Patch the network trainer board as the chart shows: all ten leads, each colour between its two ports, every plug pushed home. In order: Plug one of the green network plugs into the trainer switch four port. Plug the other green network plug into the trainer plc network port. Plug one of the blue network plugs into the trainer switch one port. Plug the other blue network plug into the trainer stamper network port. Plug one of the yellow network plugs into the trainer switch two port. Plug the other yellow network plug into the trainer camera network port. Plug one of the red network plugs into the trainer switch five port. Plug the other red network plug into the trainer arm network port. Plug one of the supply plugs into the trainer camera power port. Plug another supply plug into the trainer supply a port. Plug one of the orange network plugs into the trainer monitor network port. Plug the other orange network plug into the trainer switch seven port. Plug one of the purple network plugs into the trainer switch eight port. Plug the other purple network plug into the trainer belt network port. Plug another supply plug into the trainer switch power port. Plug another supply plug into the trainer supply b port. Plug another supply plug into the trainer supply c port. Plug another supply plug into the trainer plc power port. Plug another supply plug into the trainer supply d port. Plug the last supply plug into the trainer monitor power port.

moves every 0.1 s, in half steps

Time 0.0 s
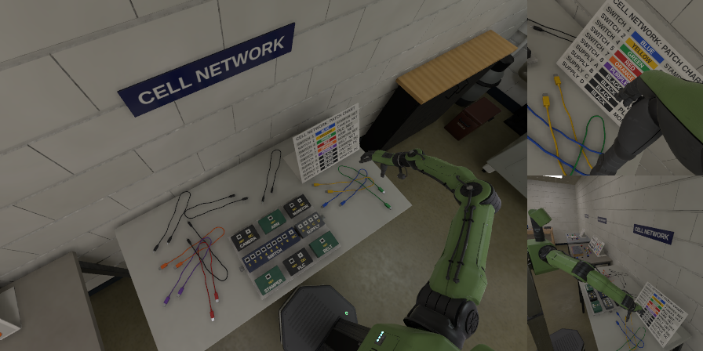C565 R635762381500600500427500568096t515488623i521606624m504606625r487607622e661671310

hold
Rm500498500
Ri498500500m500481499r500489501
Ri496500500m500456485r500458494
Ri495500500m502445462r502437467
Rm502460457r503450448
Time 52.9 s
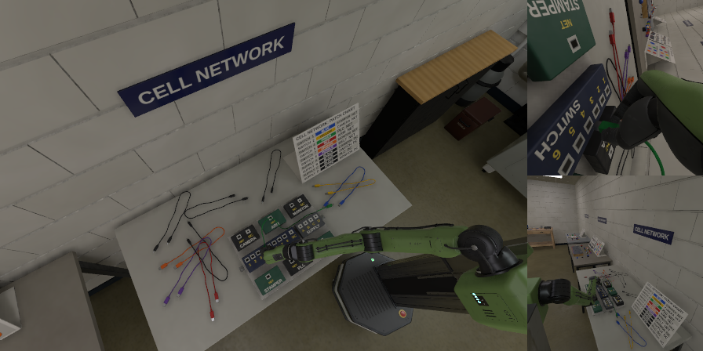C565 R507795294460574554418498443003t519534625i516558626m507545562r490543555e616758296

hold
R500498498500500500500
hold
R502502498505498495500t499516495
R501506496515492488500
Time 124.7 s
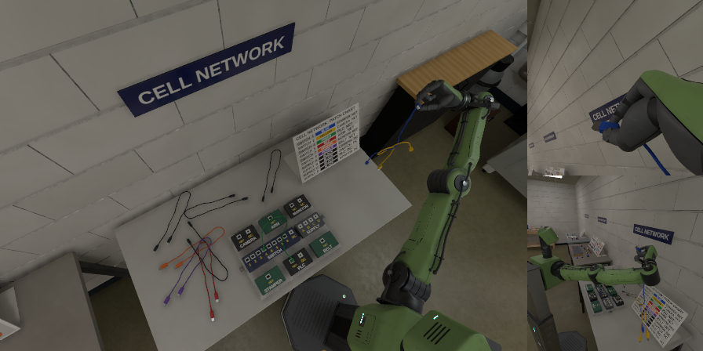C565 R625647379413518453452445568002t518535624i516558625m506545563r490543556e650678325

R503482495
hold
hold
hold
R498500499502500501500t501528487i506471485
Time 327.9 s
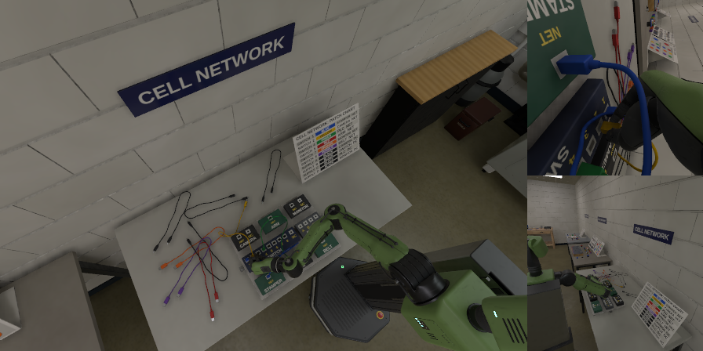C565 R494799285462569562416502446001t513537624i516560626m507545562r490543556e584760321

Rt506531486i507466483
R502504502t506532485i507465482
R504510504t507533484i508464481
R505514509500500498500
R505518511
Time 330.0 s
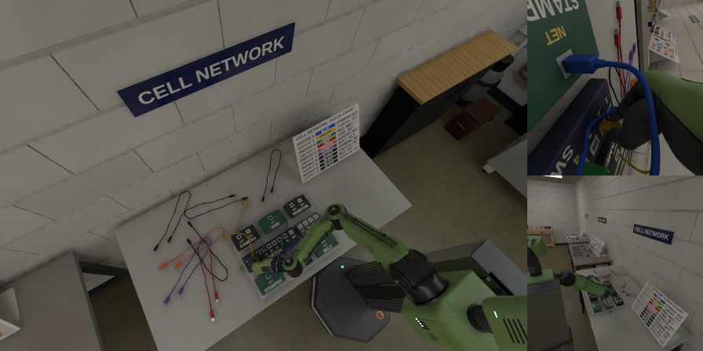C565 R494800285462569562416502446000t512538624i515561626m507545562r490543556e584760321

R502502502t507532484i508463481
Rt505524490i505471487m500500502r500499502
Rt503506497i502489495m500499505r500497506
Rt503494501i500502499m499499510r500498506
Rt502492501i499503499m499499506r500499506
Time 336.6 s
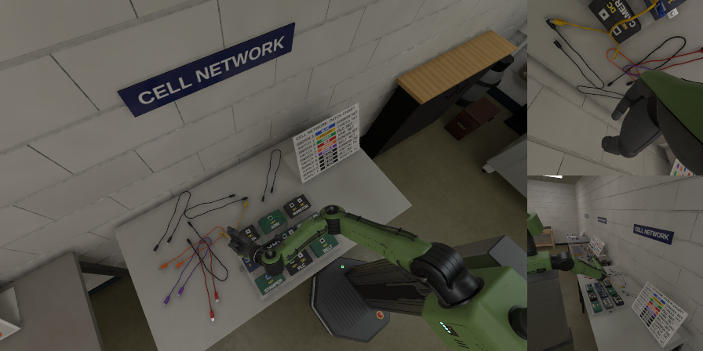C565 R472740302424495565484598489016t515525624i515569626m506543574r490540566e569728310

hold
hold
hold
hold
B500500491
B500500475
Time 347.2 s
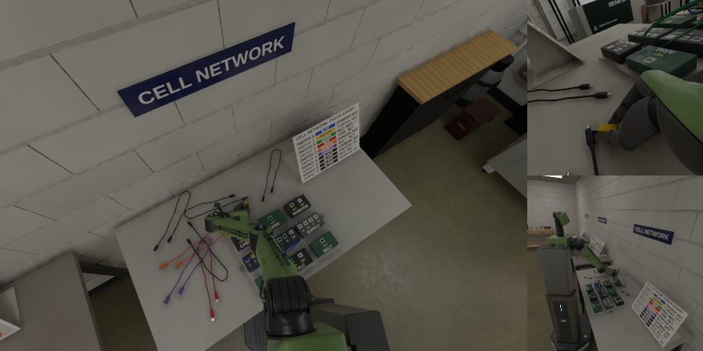C565 R482810352521564574596499474001t515533625i516555626m506543565r490541558e502746296

R500460500507498497500r500501498
R499452503511492500500m500501498r500501499
R495444504518488507500
R491444508524490516500t502513496i503485495m500501499r500501499
R484452513525492522500t502516495i503483494
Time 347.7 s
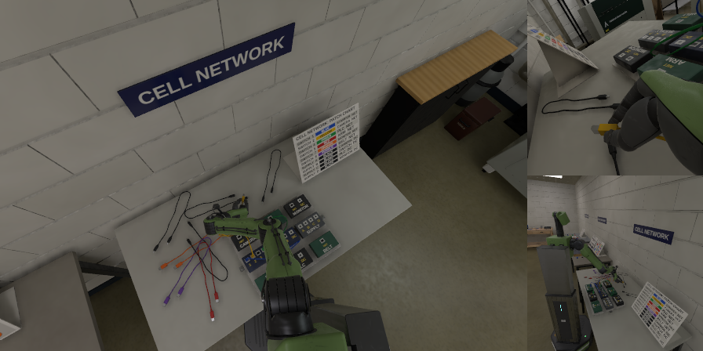C565 R480796354511553584598510481002t515533625i517555626m506545563r490543556e512743301

R475456517525492526500t502513496i502485495r500501499
R471458519523494527500t502512497i502487495
R469456520523494527500
R466454521522492530500i502487495
R461452521522492530500
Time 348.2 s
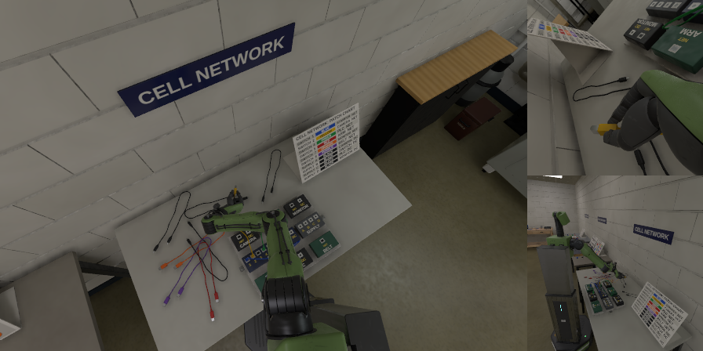C565 R471784360493534594592538493002t515533625i516555626m506545563r490543555e516737308

R460450524520492531500
R460450524520492531500
R460452524518492531500
R461456526516492532500
R463462525514492533500
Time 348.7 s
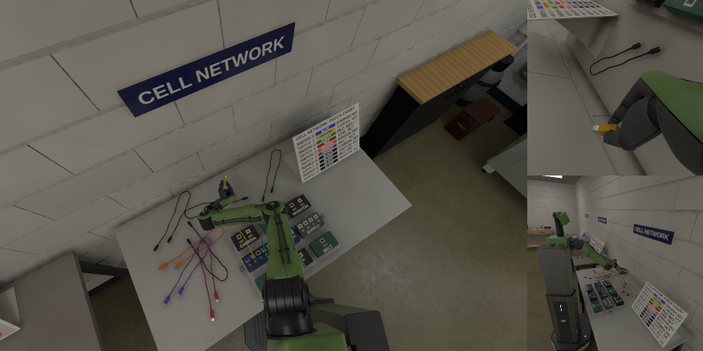C565 R459770367479514597576564508002t515533625i516555626m506545563r490543555e515729315

R466466523514490533500
R468470522512490534500
R470476522511492535500
R472478521509492535500
R477480518507492536500
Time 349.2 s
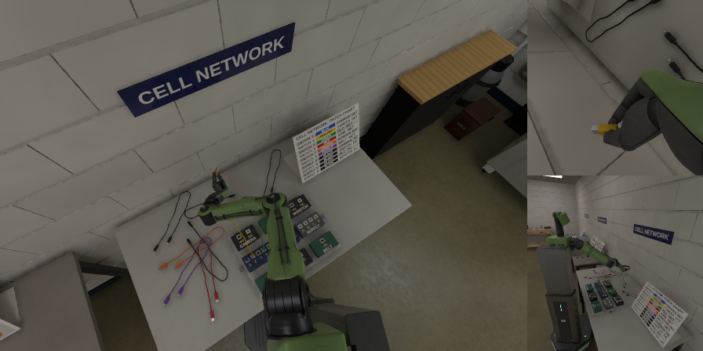C565 R451762373470495595550584521002t515533625i516555626m506545563r490543555e516721320

R480482515505492537500
R483484512503494536500
R486486508503496536500
R490484502501498537500
R493482499501502537500
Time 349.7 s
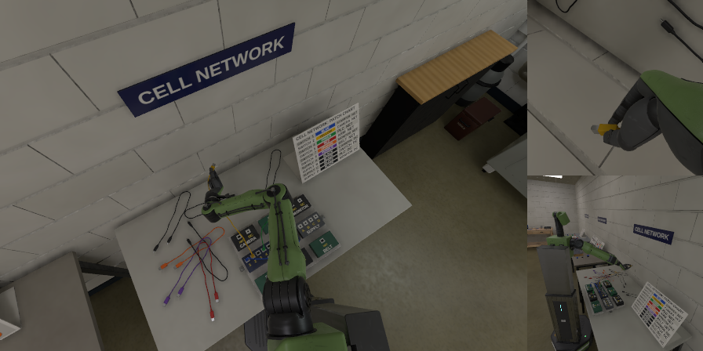C565 R447757375470482594518595524002t515533625i516555626m506545563r490543555e517711325

R494480496498504536500
R497478493498506536500
R500476489500508535500
R499474487500510535500
R501472487500514535500
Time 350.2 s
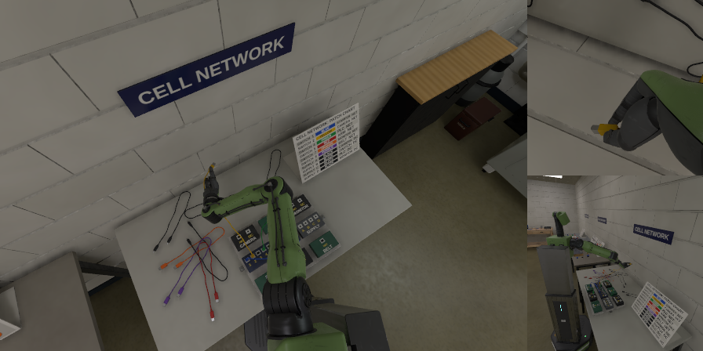C565 R447750373485474595487596524002t515533625i516555626m506545563r490543555e516702328

R502470484500516535500
R502466484502516534500
R502464484504516533500
R503472486503512527500
hold
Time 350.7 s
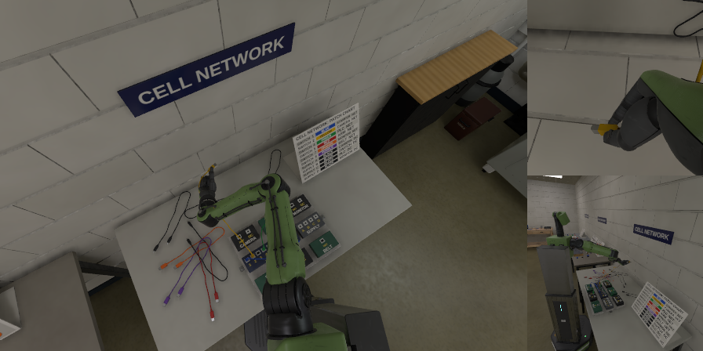C565 R448743369505471596464589529002t515533625i516555626m506545563r490543555e513698329

hold
hold
hold
hold
hold
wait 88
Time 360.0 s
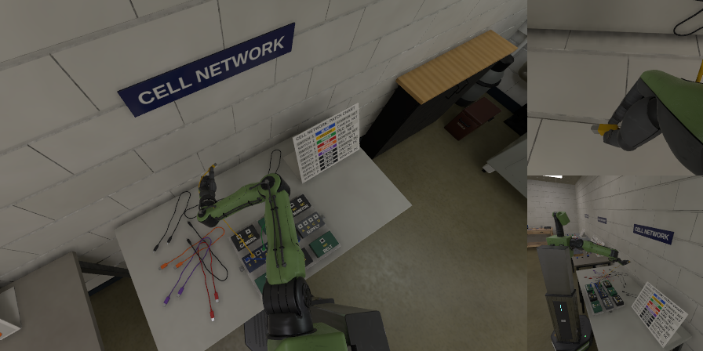C565 R448743369505471596464589529002t515533625i516555626m506545563r490543555e513698329

B496500500
B487500500
B475500500
B464500501
B454500501
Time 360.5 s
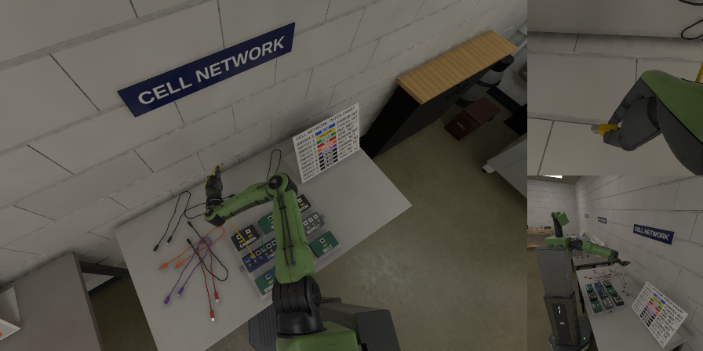C565 R458743370505471596464589529002t515533625i516555626m506545563r490543555e523698330

B445500501
B440500500
B436500500
B435500500
B436500500
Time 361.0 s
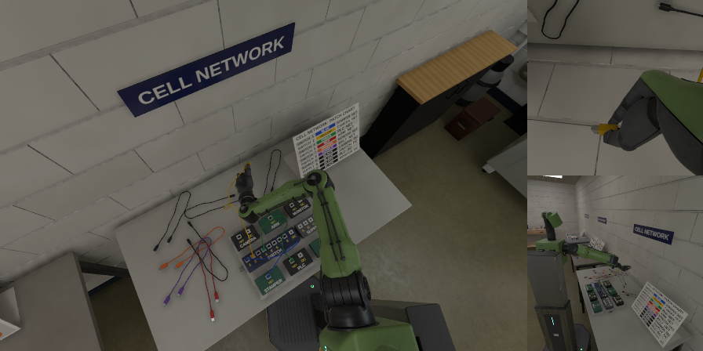C565 R491743373505471596464589529002t515533625i516555626m506545563r490543555e555698332

B440500500
B444500500
B452500500
B462500500
B472500500
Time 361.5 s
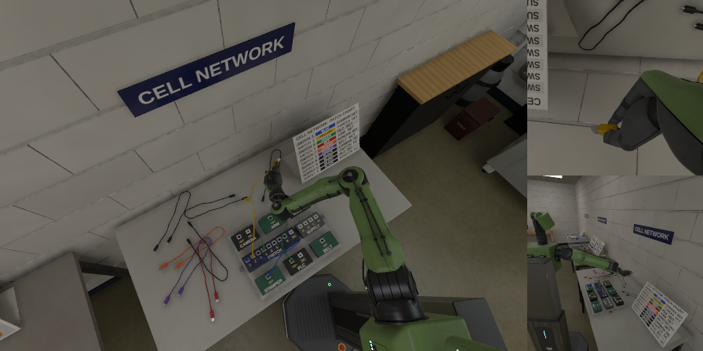C565 R520742375505471596464589529002t515533625i516555626m506545563r490543555e584698335

B484500500
B495500502
B500500511
B501500525
R497498499 B500500540
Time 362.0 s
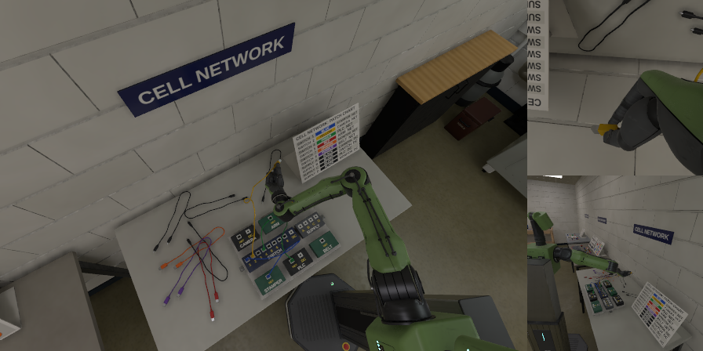C565 R517743372501471596463589527002t515533625i516555626m506545563r490543555e583698334

B500500552
R499498496 B500500562
B500500568
B500500572
B500500572
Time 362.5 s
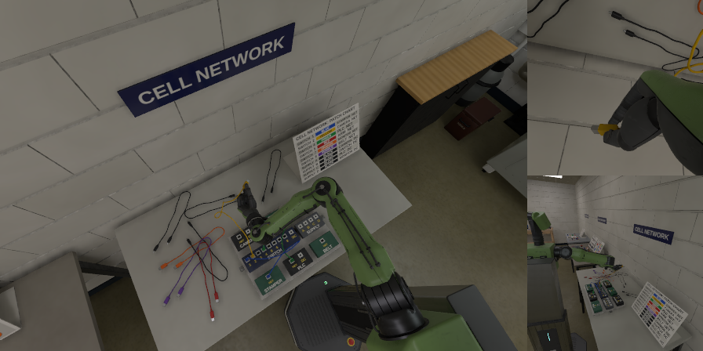C565 R482743345479471593458589518002t515533625i516555626m506545563r490543555e555698324

B500500569
B500500563
B500500554
B500500543
B500500529
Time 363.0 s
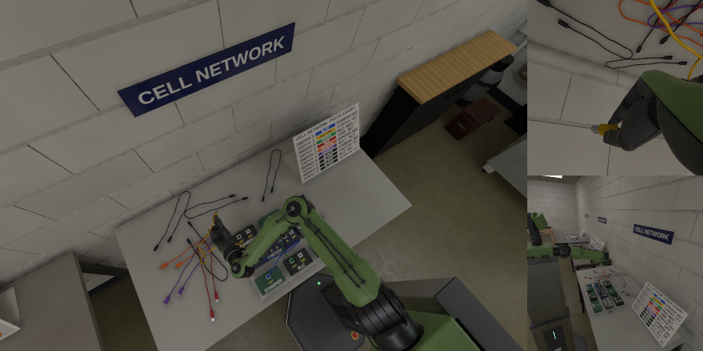C565 R456742313459471587455589508002t515533625i516555626m506545563r490543555e532699308

R502500502 B500500514
R504500504
hold
hold
R500500498
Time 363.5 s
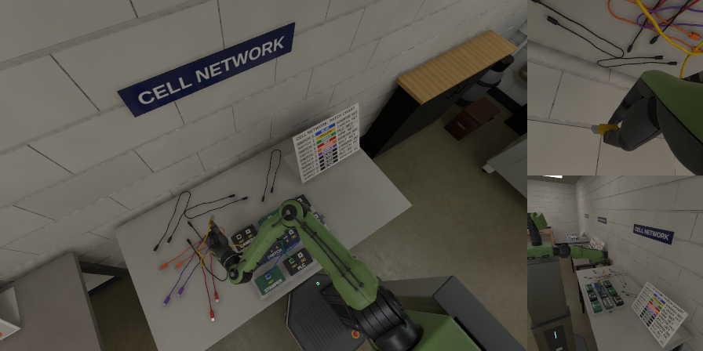C565 R454743309457471585454589507002t515533625i516555626m506545563r490543555e529698306

hold
hold
hold
hold
R508500505493512507500
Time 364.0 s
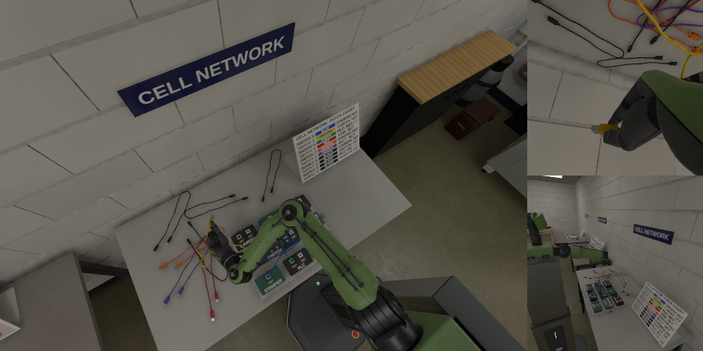C565 R454743310458471586454588507002t515533625i516555626m506545563r490543555e530698306

R515502510486522517500
R519504510484526520500
R519506508484526520500
R519508506484526518500
R517510506486528519500
